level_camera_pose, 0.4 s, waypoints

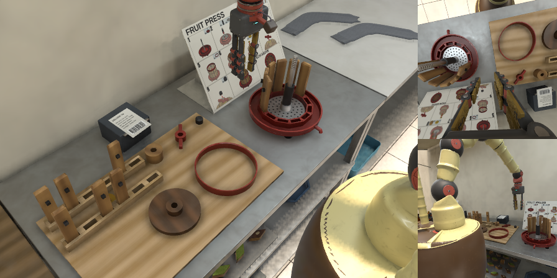R 108 632 884, 1 100 0, -79 1 -62, 36. Base. Camera 884, 1 72 69, 100 -1 0
R527658471501600500421501438036 B500500500

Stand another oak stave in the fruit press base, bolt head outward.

R499657454500600500472500404036
